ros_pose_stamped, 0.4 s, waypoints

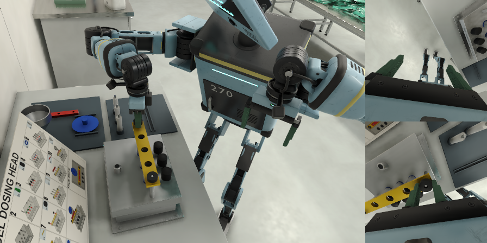R 407 -225 988, -1 0 -100, -82 -57 0, 30. L 361 175 1123, -1 0 -100, 0 -100 0, 110. Base. Camera 964 227 1612, -67 -34 -65, -51 85 8
right_pose: {position: {x: 0.4069, y: -0.2251, z: 0.9881}, orientation: {x: 0.887, y: -0.462, z: -0.003, w: 0.000}}
right_gripper: {position: 0.0301}
left_pose: {position: {x: 0.3606, y: 0.1754, z: 1.1227}, orientation: {x: -1.000, y: -0.001, z: 0.004, w: 0.001}}
left_gripper: {position: 0.1100}
base: {forward: 0.0000, left: 0.0000, turn_left: 0.000}

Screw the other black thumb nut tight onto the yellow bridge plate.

right_pose: {position: {x: 0.4097, y: -0.2244, z: 0.9880}, orientation: {x: 0.739, y: -0.673, z: -0.002, w: -0.005}}
right_gripper: {position: 0.0411}
left_pose: {position: {x: 0.3613, y: 0.1755, z: 1.1221}, orientation: {x: -1.000, y: -0.001, z: 0.004, w: 0.001}}
base: {forward: -0.0001, left: 0.0000, turn_left: 0.000}
